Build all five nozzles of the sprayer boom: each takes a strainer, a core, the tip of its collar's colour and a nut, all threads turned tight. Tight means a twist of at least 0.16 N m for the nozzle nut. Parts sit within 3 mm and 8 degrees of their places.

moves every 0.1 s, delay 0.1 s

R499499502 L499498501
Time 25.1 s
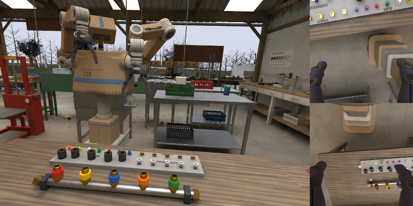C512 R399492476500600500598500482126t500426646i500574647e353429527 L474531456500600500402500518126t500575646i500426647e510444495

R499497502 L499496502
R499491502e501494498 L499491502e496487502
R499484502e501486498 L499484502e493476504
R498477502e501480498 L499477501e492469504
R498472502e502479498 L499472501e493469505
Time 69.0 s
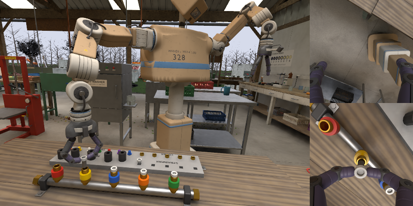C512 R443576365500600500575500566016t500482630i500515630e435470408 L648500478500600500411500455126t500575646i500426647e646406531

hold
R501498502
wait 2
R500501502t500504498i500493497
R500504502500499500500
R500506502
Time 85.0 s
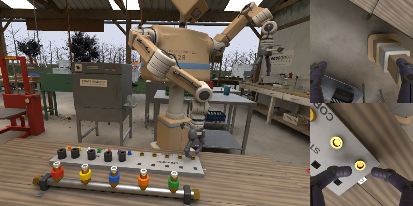C512 R547596414500600500575501566031t500476630i500524630e504494411 L649501478500600500411500455126t500575646i500426647e646406531

R499510501
R499508501
R499505500
hold
R498500500i500500501
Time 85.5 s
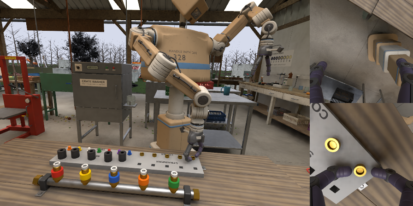C512 R547601414499600500575501566031t500476630i500524630e505497413 L649501478500600500411500455126t500575646i500426647e646406531

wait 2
R498500501
Rt500504500i500496501
hold
R497500501t500504500i500496500
Rt500503500i500496500
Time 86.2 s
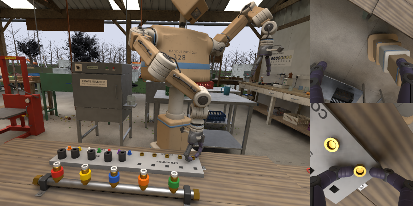C512 R547601414500600500575500566023t500480630i500520630e505497413 L649501478500600500411500455126t500575646i500426647e646406531

Ri500496501
Rt500502501i500496501
Rt500498501i500496501
Ri500495500
Rt500503499i500495498
Rt500511495i500486492
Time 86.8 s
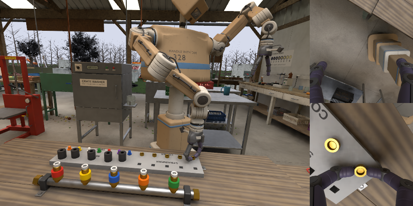C512 R547601414500600500575500566018t500480630i500515630e505497413 L649501479500600500411500455126t500575646i500426647e646406531

Rt500517490i500479485
Rt500517489i500476483
Rt500518490i500475483
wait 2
R498499501i500474482
R498497501
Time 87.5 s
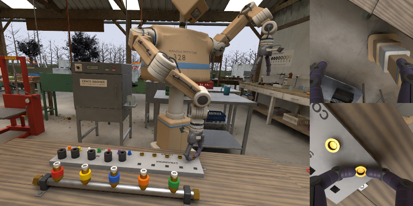C512 R547601414500600500575501566015t500483629i500515630e505497413 L649501479500600500411500455126t500575646i500426647e646406531

R498493500
R498488498
R494483490
R489479481
R483477471
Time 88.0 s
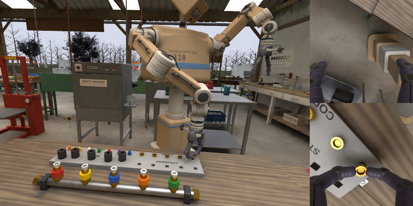C512 R546597412500600499575501566014t500483630i500515630e503495410 L649501479500600500411500455126t500575646i500426647e646406531

R479476463
R478477459
R477478458e484479487
R477480458
R476481456
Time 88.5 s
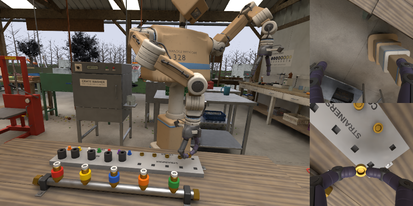C512 R535585391500600500575500566014t500483630i500515630e491483401 L649500478500600500411500455126t500575646i500426647e646406531

R476483457
R477484457
R477486457
R478490461
R482495469
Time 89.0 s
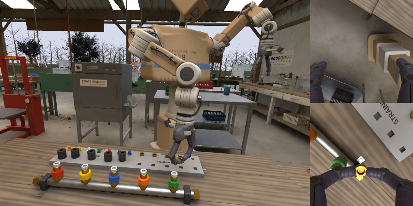C512 R524578371500600500575500566014t500483630i500515630e488478399 L649501478500600500411500455126t500575646i500426647e646406531

R488500479
R494501491
hold
hold
hold
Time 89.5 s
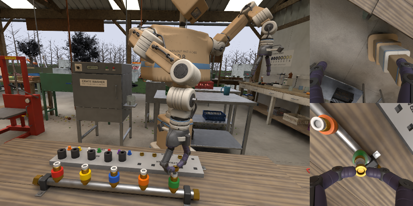C512 R519577361500600500575500566014t500483630i500515630e492480400 L649501478500600500411500455126t500575646i500426647e646406531

hold
hold
R497499502
R496498503
R497498503
hold
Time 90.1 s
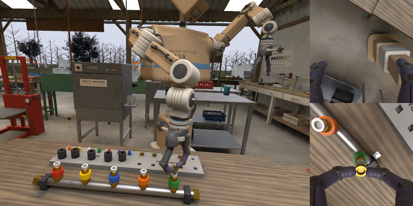C512 R519578361500600500575501566014t500483630i500515630e491479400 L649501478500600500411500455126t500575646i500426647e646406531

hold
R498500501
R498502501
R498504502
R498504502
R498503502
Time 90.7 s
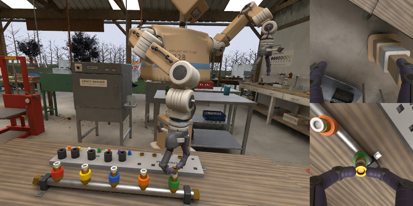C512 R519579361500600500575500566014t500483630i500515630e492481401 L649501478500600500411500455126t500575646i500426647e646406531

R499502502t500513492i500479487
Rt500505498i500492497
Rt500499500i500501500
Rt500497500i500503500
Rt500495500i500505500
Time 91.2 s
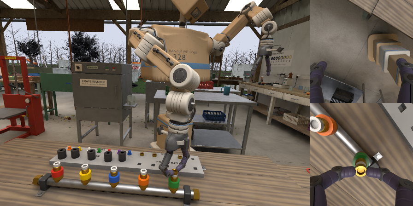C512 R519580361500600500575501566016t500483630i500515631e494482401 L649501478500600500411500455126t500575646i500426647e646406531

Rt500492500i500509500
Rt500495500i500507500
Rt500498500i500504500
hold
Rt500501500
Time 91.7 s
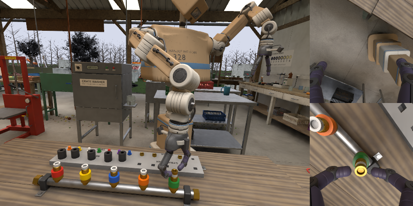C512 R519580361500600500575501566032t500476630i500524631e494482401 L649501478500600500411500455126t500575646i500426647e646406531

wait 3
R499491507
R501483515
R504484529
R507493542
R509502549e486500498
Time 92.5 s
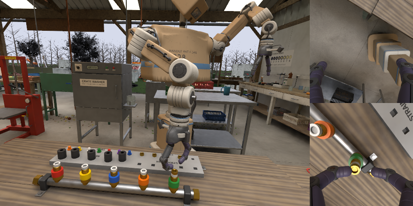C512 R520576366500600499575501566031t500476630i500524631e486478398 L649501478500600500411500455126t500575646i500426647e646406531

R510509550
R511514552
R511517551
R510519548
R510521549501500499500
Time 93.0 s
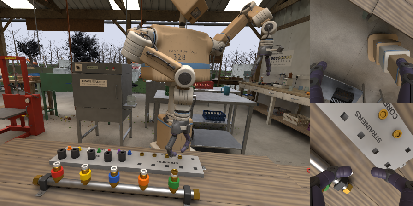C512 R526581391499600499575501566031t500476630i500524631e482482399 L649501478500600500411500455126t500575646i500426647e646406531

R509523546
R508523540
R505521531
R503517519
R501509509
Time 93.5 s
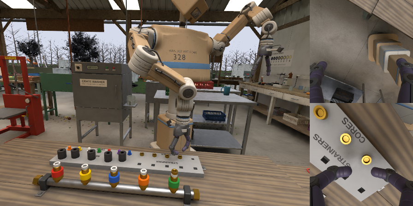C512 R531593413500600500575500566031t500476630i500524631e487493404 L649501478500600500411500455126t500575646i500426647e646406531

hold
hold
hold
R499499500
hold
R499503500
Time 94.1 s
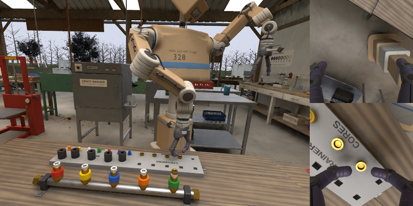C512 R532596415500600500575500566031t500476630i500524631e488495405 L649501478500600500411500455126t500575646i500426647e646406531

R499506500
R499509501
R498510501
R498508501
R499504500
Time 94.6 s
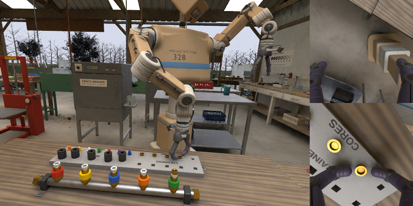C512 R532601415500600500575500566031t500476630i500524631e489497407 L649501478500600500411500455126t500575646i500426647e646406531

hold
R499501501
Re504498500
Ri500500501
hold
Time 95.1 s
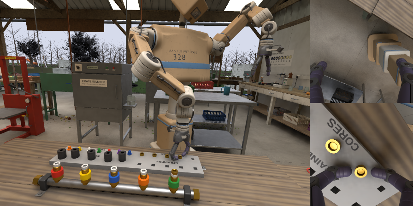C512 R532601415500600500575500566031t500476630i500523630e490497407 L649501479500600500411500455126t500575646i500426647e646406531

Rt500504501i500496501
hold
Ri500496501
Rt500503500i500496500
Ri500495500
Rt500503500i500501500
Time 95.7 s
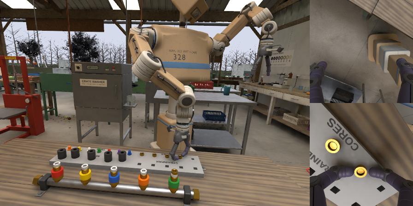C512 R532601415500600500575500566022t500480630i500519630e490497407 L649501478500600500411500455126t500575646i500426647e646406531

Rt500503501
Rt500501500i500496499
Rt500507496i500485493
R499500501t500513492i500476486
Rt500515491i500476484
Rt500516490i500475484
hold
R498499500
R498497500
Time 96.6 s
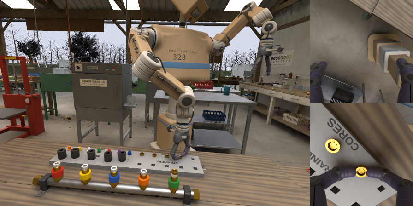C512 R532601415500600500575500566015t500484629i500515629e490497407 L649501479500600500411500455126t500575646i500426647e646406531

R498492500
R497487498
R491482490
R484479480
R477477470
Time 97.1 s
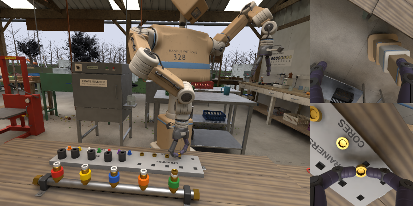C512 R530596412500600500575500566015t500484629i500515630e488494405 L649501479500600500411500455126t500575646i500426647e646406531

R472477463
R469477459
R469479459
R469481459
R470482459
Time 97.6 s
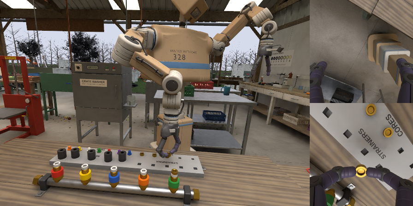C512 R515585392501600500575500566015t500484629i500515630e473484399 L648501478500600500411500455126t500575646i500426647e646406531

R470483458
R469484457e490485497
R470487460e496487497
R471489462
R477495469499500501500
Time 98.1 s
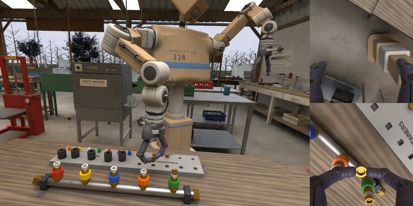C512 R499577371501600500575499566015t500484629i500515630e464476398 L648501478500600500411500455126t500575646i500426647e646406531

R484500479
R492501490
R497500498
hold
hold
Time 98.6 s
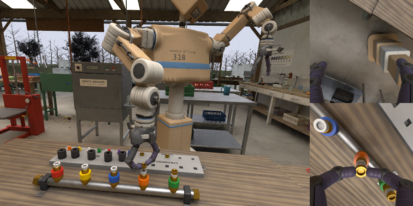C512 R493578363500600500575500566015t500484629i500515630e465475397 L648500478500600500411500455126t500575646i500426647e646406531

hold
hold
R500499501
hold
hold
R500498501
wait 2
R500501501
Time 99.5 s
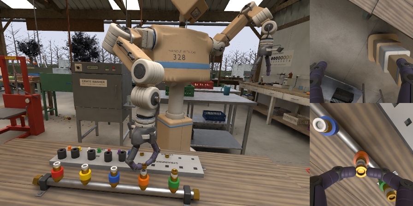C512 R493578362500600500575500566015t500484629i500515630e466476397 L648500478500600500411500455126t500575646i500426647e646406531

R499504501
R499504502
R499503502
R500502501
R500502501t500513492i500480488
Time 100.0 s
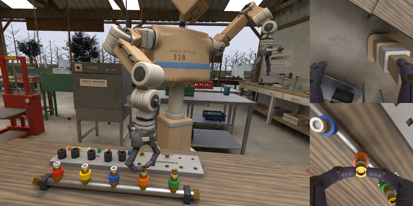C512 R493580362500600500575500566015t500484629i500515630e466477398 L648500478500600500411500455126t500575646i500426647e646406531

Rt500504498i500492497
R499499502t500499500i500501500
Rt500497500i500503500
Rt500495500i500505500
Rt500493500i500508500
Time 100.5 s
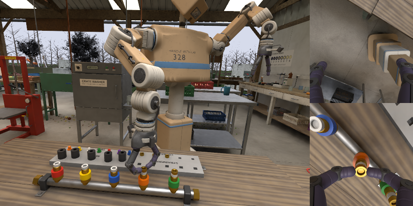C512 R493581362500600500575500566018t500482630i500517630e467478398 L648500478500600500411500455126t500575646i500426647e646406531

Ri500506500
Rt500498500
hold
hold
Ri500500501
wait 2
R501488505
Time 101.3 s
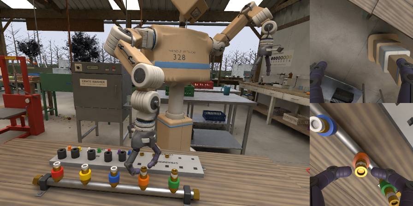C512 R493581362500600500575500566031t500476630i500524631e467478398 L648500478500600500411500455126t500575646i500426647e646406531

R503478511
R510478525
R516486540
R519498548
R520508552
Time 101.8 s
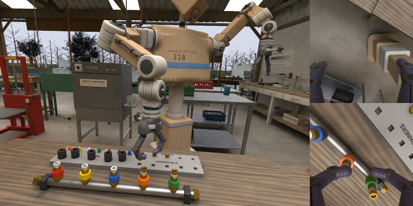C512 R499573374500600499575501566031t500476630i500524631e461473398 L648500478500600500411500455126t500575646i500426647e646406531

R521515551
R521519549501500499500e515515501
R520522548
R518524548
R517526545
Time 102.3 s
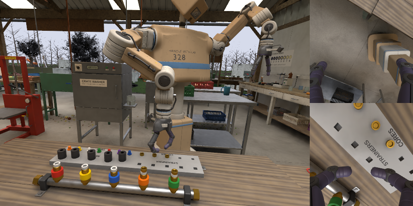C512 R510583400500600500575500566031t500476630i500524631e465480399 L649501478500600500411500455126t500575646i500426647e646406531

R516527541
R512525532
R507519520
R503510509
R500503504
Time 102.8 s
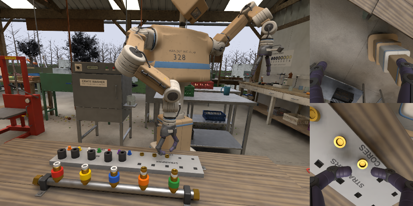C512 R517596416500600500575500566031t500476630i500524631e475493403 L649501478500600500411500455126t500575646i500426647e646406531

hold
hold
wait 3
R499499499
hold
hold
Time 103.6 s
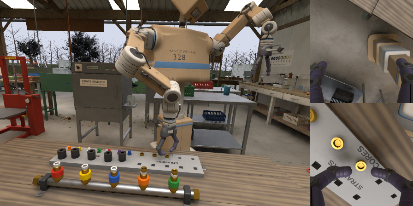C512 R517596416500600500575500566031t500476630i500524631e475493403 L649501478500600500411500455126t500575646i500426647e646406531

hold
R499502501
R499506501
R499509501
R499510501
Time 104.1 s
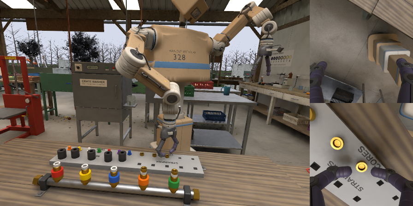C512 R517598416500600500575500566031t500476630i500524631e475494403 L649501478500600500411500455126t500575646i500426647e646406531

R499508501
R499505501
hold
hold
Rt500500501
hold
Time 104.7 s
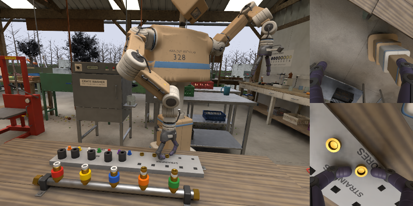C512 R517601416500600500575500566030t500476630i500523630e476496404 L649501478500600500411500455126t500575646i500426647e646406531

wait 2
Rt500504501i500496501
hold
Rt500504500i500495500
Rt500503500i500495500
Ri500500501
Rt500502500i500502500
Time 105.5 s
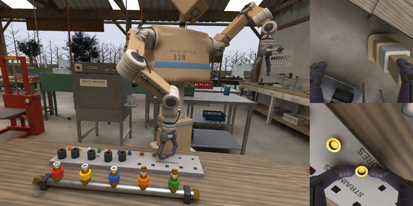C512 R517601415500600500575500566019t500481630i500518630e476496404 L649501478500600500411500455126t500575646i500426647e646406531

Rt500503501
hold
Rt500503501i500501501
Rt500503501
Rt500504497i500491496
Rt500510493i500480489
Rt500515490i500474483
Ri500476485
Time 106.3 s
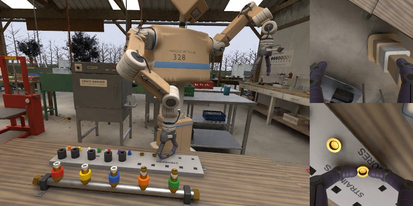C512 R517601415500600500575500566015t500486629i500518629e476496404 L649501478500600500411500455126t500575646i500426647e646406531

Rt500516490i500475485
R499499502
R499497501
R498492500
R496486498
R488481488
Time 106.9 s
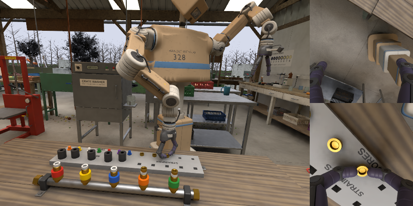C512 R517600416500600500575500566015t500486629i500517630e475496404 L649501478500600500411500455126t500575646i500426647e646406531

R479478478
R470477468e472474490
R465478463
R463479461
R462479460
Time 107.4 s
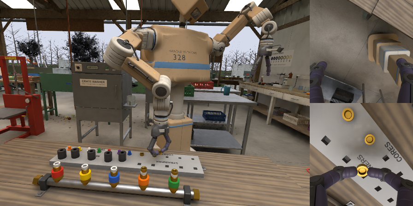C512 R505590403500600500575500566015t500486629i500517630e463485400 L649501478500600500411500455126t500575646i500426647e646406531

R463481460
R463482460
R462483459
R463485459
R463487459
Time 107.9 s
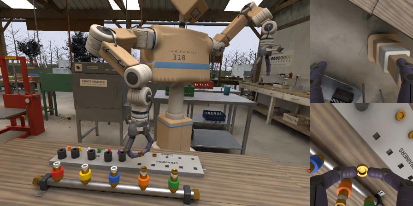C512 R485580382501600500575499566015t500486629i500517630e448476402 L648500478500600500411500455126t500575646i500426647e646406531

R464490462e501492498
R471495469
R480499479
R490501491
hold
